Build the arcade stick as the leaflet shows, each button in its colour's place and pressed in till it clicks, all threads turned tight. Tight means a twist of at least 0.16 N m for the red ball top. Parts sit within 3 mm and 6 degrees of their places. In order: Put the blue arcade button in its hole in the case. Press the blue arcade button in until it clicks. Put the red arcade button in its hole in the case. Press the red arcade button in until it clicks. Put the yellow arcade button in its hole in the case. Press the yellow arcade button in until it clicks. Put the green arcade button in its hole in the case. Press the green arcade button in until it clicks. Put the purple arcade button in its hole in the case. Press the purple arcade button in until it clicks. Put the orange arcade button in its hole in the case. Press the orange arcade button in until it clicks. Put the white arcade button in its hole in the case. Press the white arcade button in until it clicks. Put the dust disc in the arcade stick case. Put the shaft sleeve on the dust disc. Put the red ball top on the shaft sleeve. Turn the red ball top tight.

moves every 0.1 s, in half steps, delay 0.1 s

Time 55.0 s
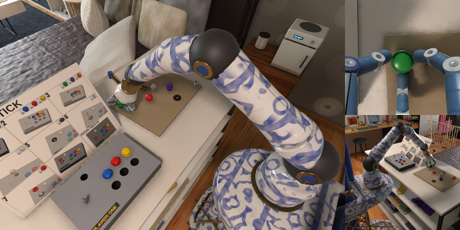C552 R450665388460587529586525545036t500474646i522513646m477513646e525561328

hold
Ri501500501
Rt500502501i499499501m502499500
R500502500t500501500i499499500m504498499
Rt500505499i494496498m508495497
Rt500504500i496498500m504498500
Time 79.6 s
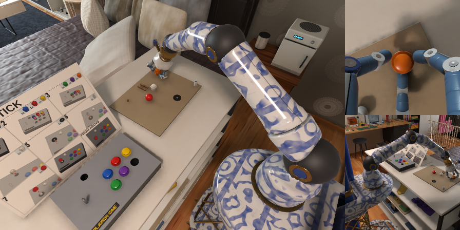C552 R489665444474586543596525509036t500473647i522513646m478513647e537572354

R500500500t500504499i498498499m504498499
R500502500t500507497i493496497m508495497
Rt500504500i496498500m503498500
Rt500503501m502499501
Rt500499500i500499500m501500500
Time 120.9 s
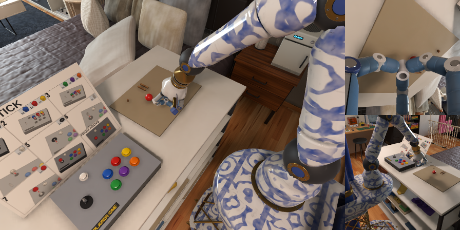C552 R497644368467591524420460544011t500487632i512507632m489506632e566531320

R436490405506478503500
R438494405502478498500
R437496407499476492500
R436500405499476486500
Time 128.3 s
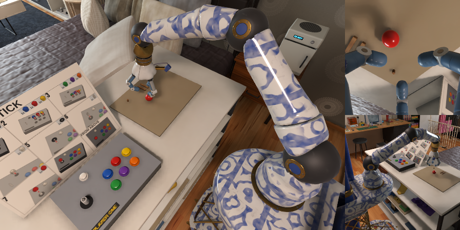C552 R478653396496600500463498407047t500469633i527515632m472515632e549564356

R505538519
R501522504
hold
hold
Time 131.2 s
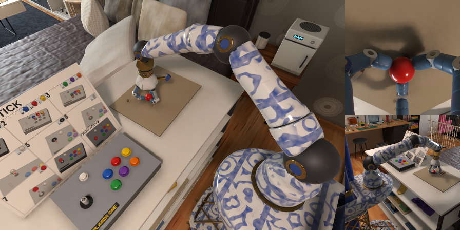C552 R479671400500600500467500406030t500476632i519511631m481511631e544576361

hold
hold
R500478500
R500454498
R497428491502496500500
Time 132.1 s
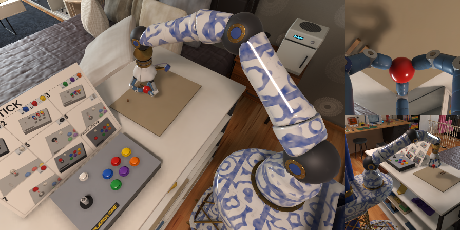C552 R478654395497600503472502404030t500476632i519511631m481511631e548565357

R474476410513470519500t500505497i493496496m507497496
R475480412513470519500t500506497i492495496m508496496
R475480412513470517500t500507497i491495495m509495495
R473482412513470517500
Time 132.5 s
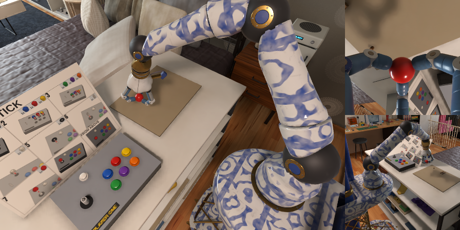C552 R472649377482598511493510401029t500476631i519511631m481511631e553551348

R473482412513470519500
R474482410513468517500
R472482406514466515500
R469484403511466508500t500505497i493496496m508496496
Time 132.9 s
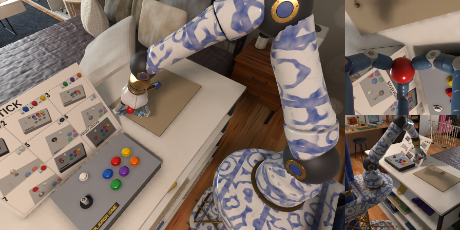C552 R466645358467593516513521403029t500477632i519511631m481511631e554543337

R468486399508464503500t500504498i494497497m506497497
R468492399505464497500
R465496400502464490500
R466498406501466484500
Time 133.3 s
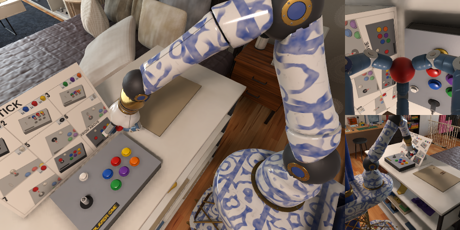C552 R459642337461591513536528411029t500476632i520511632m481511631e552540330

R467502411500468480500
R471502413500470478500
R471504415500470478500
R471504415500470480500
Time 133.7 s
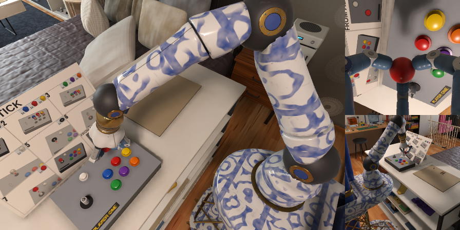C552 R452642317472596505560522423029t500476632i520511632m481511631e542546330

R469504415500470480500
R471502415500470480500
R471504415500470478500
R472508420500472480500
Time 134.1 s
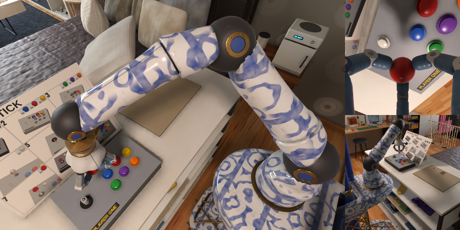C552 R446643299486599501578511438029t500476632i520511632m481511631e528556325

R474514428501476484500
R484524452500484490500
R492530476501492496500
R497520495
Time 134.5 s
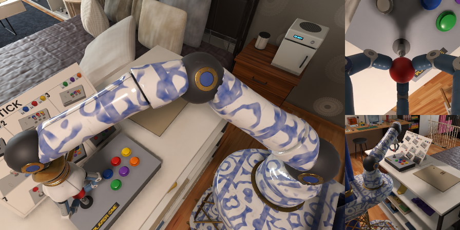C552 R442646285499600500588501452029t500476632i520511632m481511631e516567316

R500506500
hold
hold
R499510504
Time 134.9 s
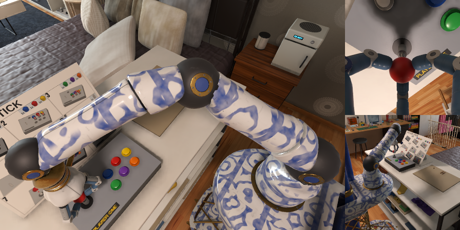C552 R442649284499600500589501453029t500476632i520511632m481511631e515569315

R501518506
R501518504
R502512500
hold
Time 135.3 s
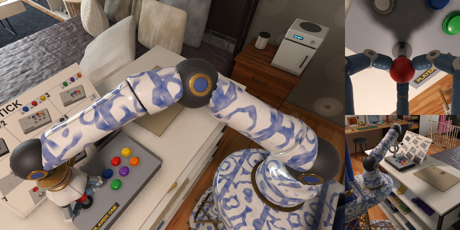C552 R442652285499600500588501453029t500476632i520511632m481511631e515569316

hold
hold
R500502500i495497498m505498498
R500506500500502500500t500503498m504498498
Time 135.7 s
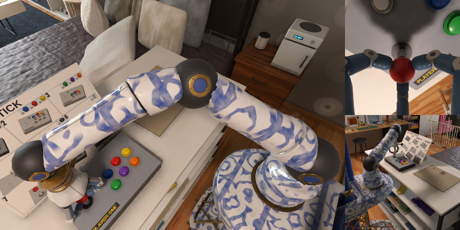C552 R442653285499600500588501453030t500476632i519511632m481511631e515570316

R500504500500514500500i496498499m504498499
R502500502500534500500t500502499i497498499e502500502
R502500502500566500500i497499499
R502500502498594500500t500502499m504498498
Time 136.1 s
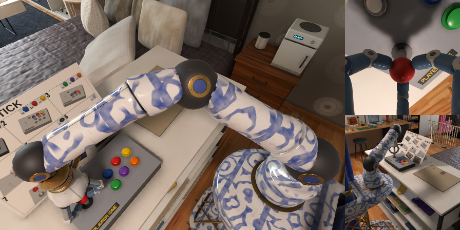C552 R442653285499600500579501439030t500476632i520511632m480512632e515570316

R500500502500610500500
R502500502500612500500i496499499
R502500502500612500500t500503498i496498498m505496497
R502500502500612500500
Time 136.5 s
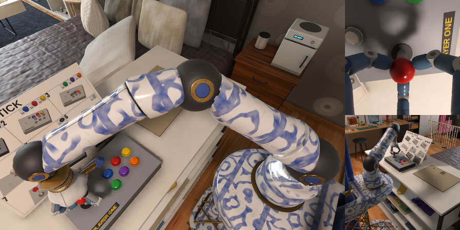C552 R442653285499600499514500401030t500476631i519511632m480513632e515567312

R500500502500612500500t500502499m505496498
R502500502500610500500m504496498
R502500502500610500500i496499499
R502500502500610500500
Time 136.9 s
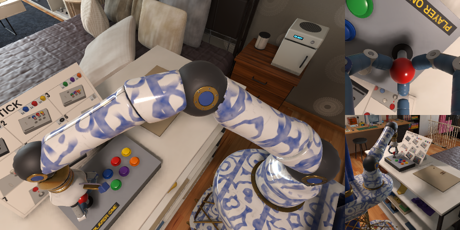C552 R442653284499600500438499422030t500477631i520511632m480513632e516564307

R502500502500612500500
R502500502498612500500m505495497
R502500502498610500500e503494484
R502500502500610500500
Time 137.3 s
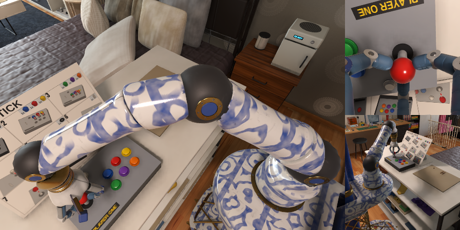C552 R442653284499600499402499482030t500477631i520512632m481513632e517562302

R502500502500610500500
R502500502500612500500i495499498
R502500502500612500500
R502500500500610500500
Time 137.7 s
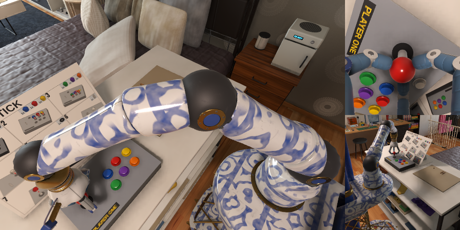C552 R441653285499600499425499566030t500476631i520511632m481512632e517561298

R502500500500610500500
R502500500500610500500
R502500500500610500500
R502500500498610500500
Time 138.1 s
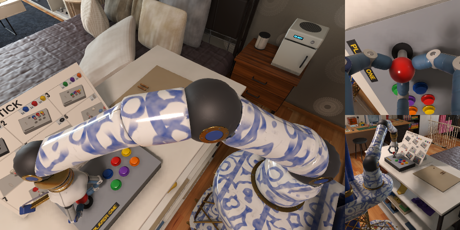C552 R441654285499600500496500600030t500476631i520511632m481512632e518561292

R502500500498610500500
R502500500500606500500t500502499i496500498m503497498
R502500500500582500500t500501500i499500500m501499500
R500500500500552500500t500499500i501500500m500501500
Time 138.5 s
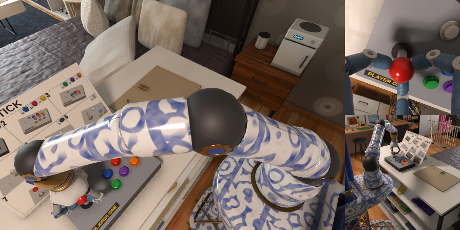C552 R442654285499600499567501574030t500475632i520511632m481512632e518561287

R500500500500526500500i501501500m499501500
Rt500498500i502502500m498501500
Rt500498500i502502500
hold
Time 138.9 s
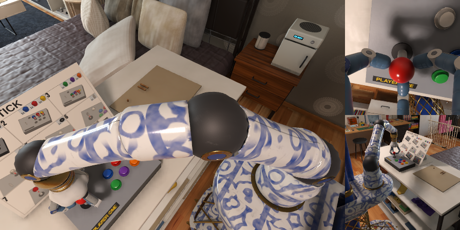C552 R442654285499600499579502562034t500474632i521512632m480513632e518561285

R500500500500496500500i502501500m498501500
R500500500500484500500i501501500
R500500502500466500500
R500498500500436500500m499500500
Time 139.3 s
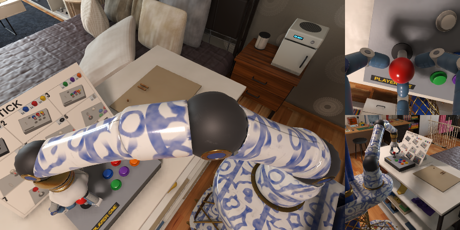C552 R442654285499600499573501568038t500472632i524513632m477514632e518561286

R502498500500408500500t500500501e497498526
R502500500500396500500
R500500500500392500500
R500500500500394500500
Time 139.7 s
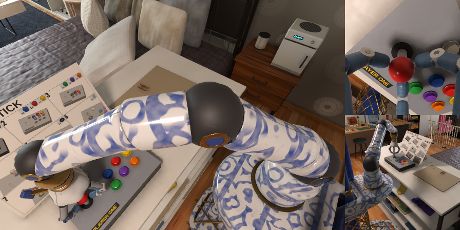C552 R442654285499600499517501599038t500472633i524513632m477514632e518561290

R500498500500394500500
R500498500500394502500
R500500500500394502500
R500500500500392500500
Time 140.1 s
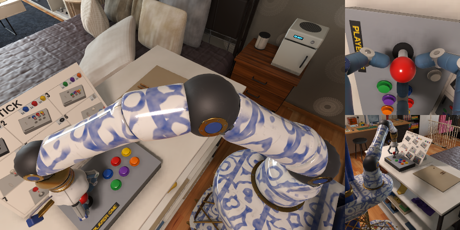C552 R442654285499600499442500582038t500472633i524514632m477514632e518561295

R500500500500394500500
R500500500500394500500
R502500500500394500500
R500500500500392500500
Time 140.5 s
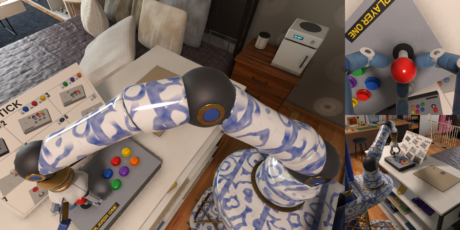C552 R442654285499600499401499517038t500472633i524514632m477514632e517562300

R500500500500396500500e495510530
R500500500502396500500
R500500502500392500500
R500500500500392500500
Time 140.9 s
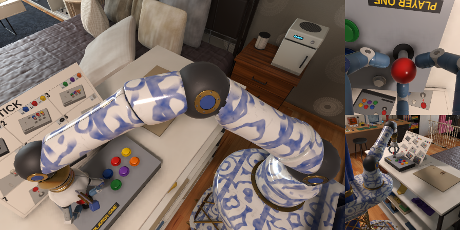C552 R442654285499600500418499443038t500472633i524514632m477514632e516563305

R500498500500394500500
R502498498500394500500
R500500500500394500500
R500500500500394500500
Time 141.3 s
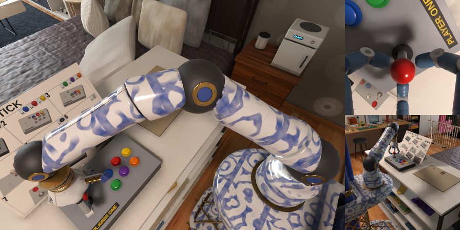C552 R442654285499600499481499402038t500472633i524514632m477514632e516565310

R500500500500394500500
R500500500500394500500
R500500500500394502500
R500500500500394502500
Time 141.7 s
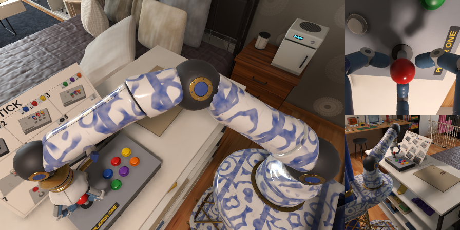C552 R442654285499600499555500417038t500472633i524514632m477514632e515568314

R502500500502398500500t500503500i498499500m502499500e496518522
R500500500502420500500t500505500i496498500m504498500
R500500500500450500500t500505500
R500498500500476500500t500501500i496498500m504498500
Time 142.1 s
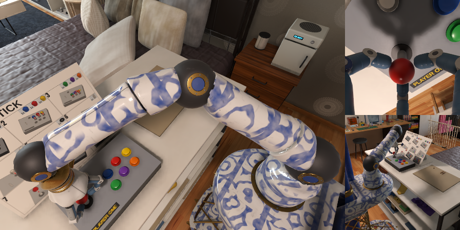C552 R442654285499600500594501467033t500476633i521512632m479513632e514571318

Rt500500499i499499499m502499499
Rt500502497i496498497m505497496
Ri497498497m504498497
R500500500500502500500t500502499
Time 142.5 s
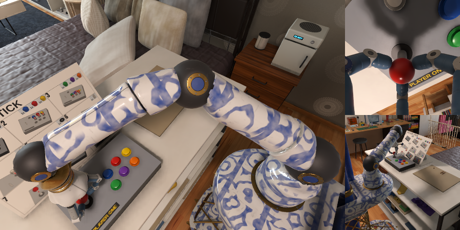C552 R442654285499600500596501473031t500476632i520511632m479512632e514572318

R500498500500514500500i498499499
R500498500500534500500
R502498500500564500500
R502498500500592500500m502498499
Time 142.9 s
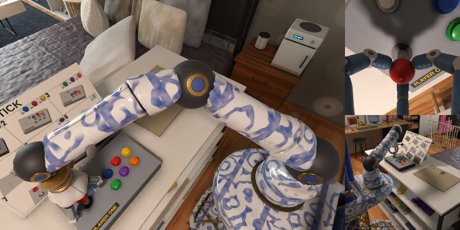C552 R442654285499600500590501457031t500476632i520511632m480512632e514571317

R500498500500604500500
R500498502500606500500m503497498
R500498502500608500500t500502499i497499499
R502498502500608500500i496499498
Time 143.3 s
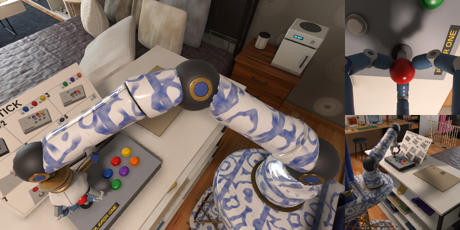C552 R442654285499600500536500407031t500476632i520511632m480512632e515568313

R500498500500606500500t500502499
R500498502500606500500
R502498502500608500500
R502498502500606500500
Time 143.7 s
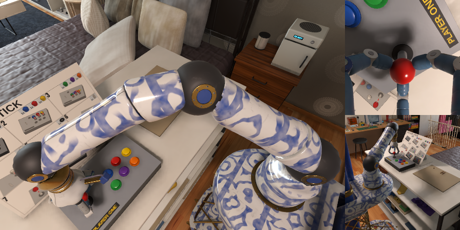C552 R442654285499600500460500408031t500476632i520511632m480513632e516565309

R502498502500606500500m503496497e502492486
R502498502500606500500
R502498502500606502500
R502498502500606502500m503496498
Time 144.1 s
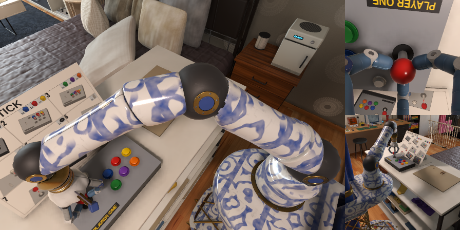C552 R442654285499600500412499453031t500477632i520512632m480513632e516563305

R502498502498608500500
R502498502498608500500
R502498502500608500500
R502498502500606500500
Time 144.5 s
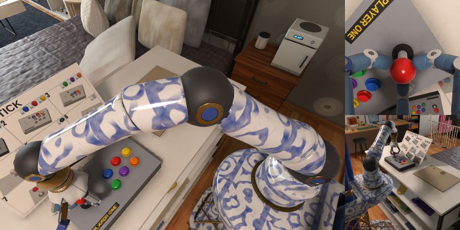C552 R441654285499600499407499538031t500476632i521511632m480512631e517562300

R502498502500606500500
R502498500500606500500
R502498500500608500500
R502498500500606500500
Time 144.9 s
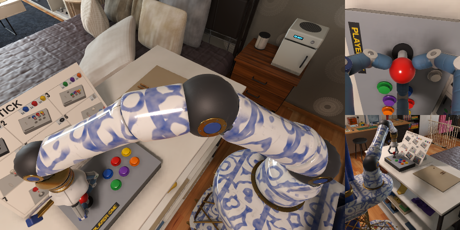C552 R441654285499600500461500592031t500476632i521511632m480512631e517561295

R502498502500606500500
R502498500500608500500
R502498500500606500500
R502498500500602500500t500502499i497499499m502498499
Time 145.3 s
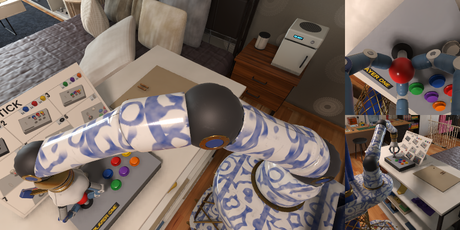C552 R441654285499600500528501596031t500476632i520511632m480511632e518561289

R502498500500580500500t500501500i499500500m501499500
R502498500500552500500t500499500i501500500m499500500
R502500500500524500500t500499500i501501500m499501500
R500500500t500498499i502501499m498501499
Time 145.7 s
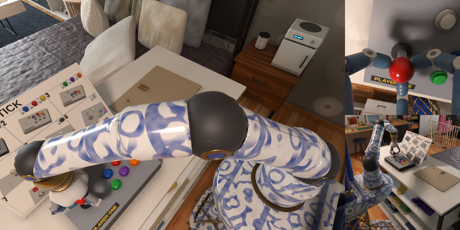C552 R442654285499600500577501563033t500474633i521511632m479512632e518561285

Ri502501500
hold
R500500500500498500500t500499501i501501501m499501501
R500500500500484500500i501502501m499501501
R500500500500466500500m499501501
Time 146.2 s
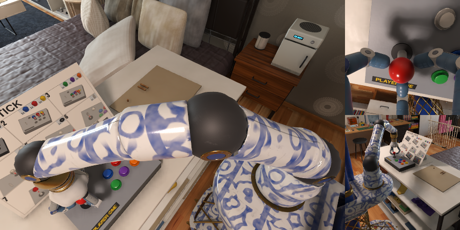C552 R442654285499600500578501563036t500473632i523512632m478513631e518561285

R502498500500436500500
R502498500500408500500
R500500500500396500500m499500500e498500532
R500500500500392500500
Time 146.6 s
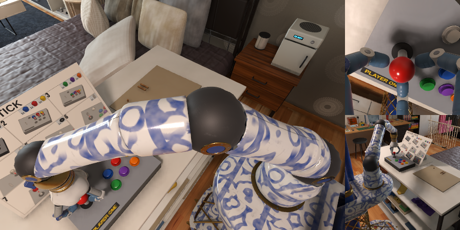C552 R442654285499600500544501590038t500472633i523514633m477513632e518561288

R500498502500392500500
R500498500500394500500
R500500500500394500500
R500500500500392500500
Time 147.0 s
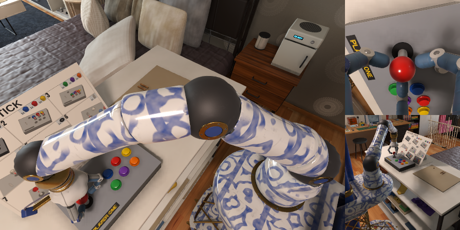C552 R442654285499600500478500598039t500472633i523514633m476513632e517561294

R500500500500394500500
R500500500500394500500
R500500500500394500500
R500500500500394500500
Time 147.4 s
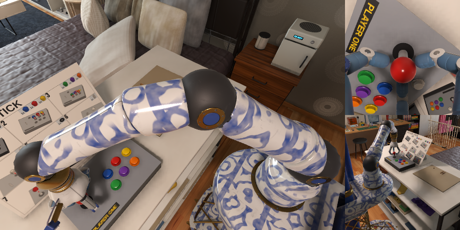C552 R442654285499600500411499545039t500472633i523514633m476513632e517562299

R500500500500392500500
R500498500500394500500
R502498500500394500500
R502500500500394500500
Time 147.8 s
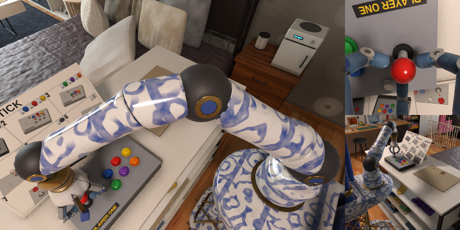C552 R442654285499600500405499469039t500472633i523514633m476513632e517563303

R500500500500394500500
R500500500500394500500
R500500500500392500500
R500500502502394500500e495516526
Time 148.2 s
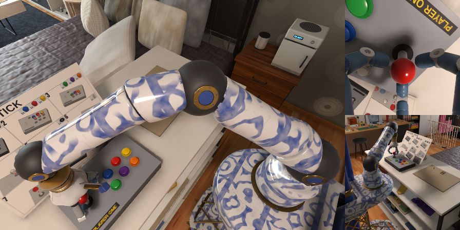C552 R442654285499600499454499411039t500472633i523514633m476513632e516565308

R500500500502394500500
R500500500500394500500
R500500500500394500500
R500498500500392500500
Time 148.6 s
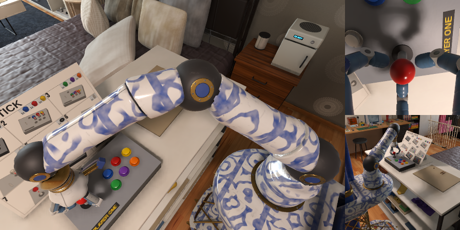C552 R442654285499600500529500404039t500472633i523514633m476513632e515568313

R500500500500394500500
R500500500500400500500t500503500i498499500m502499500
R500500500500422500500t500506500i496497500m504498500
R500500500500448500500i496497500
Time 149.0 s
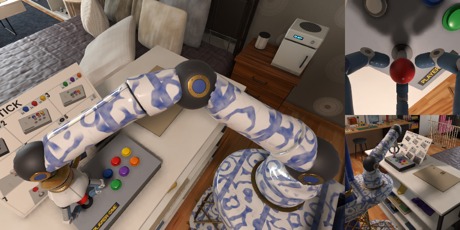C552 R442654285499600499587500451038t500473633i523513633m476513632e514571317

R500498500500474502500t500504500i496498500m504498500
Rt500500499i498499499m502499499
Rt500502498i496498497m505498497
Rt500502497
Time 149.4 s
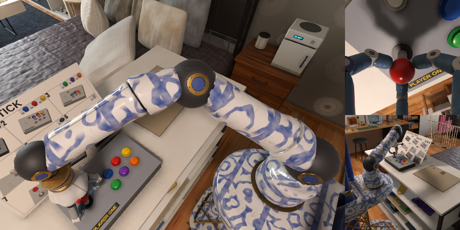C552 R442654285499600499597501474031t500476634i520512633m478511633e514571318

R500500500500504500500t500504498i495497497m506498497
R502498500500516500500i496497498
R502498500500534500500t500503499m505498498
R500498500500564500500i496498498
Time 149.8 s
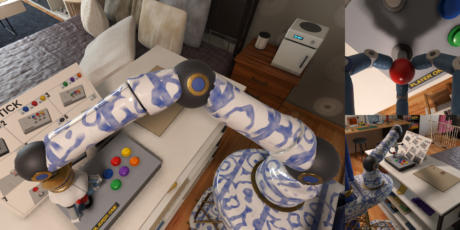C552 R442654285499600499595501469030t500477632i520511632m479512632e515571318

R500498500500592500500e500492488
R502498500500604500500
R502498500500606500500
R502498500498608500500t500504498i494498497m505496497
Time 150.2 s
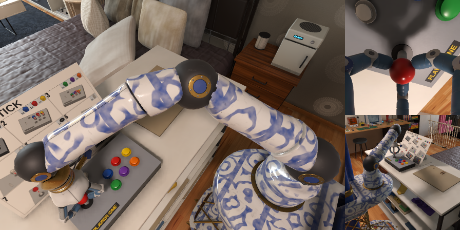C552 R442654285499600500562501422030t500477633i520511632m480512632e515569315

R500498500498608500500m506496497
R500498502500606500500
R502498500500606500500
R502498500500608500500
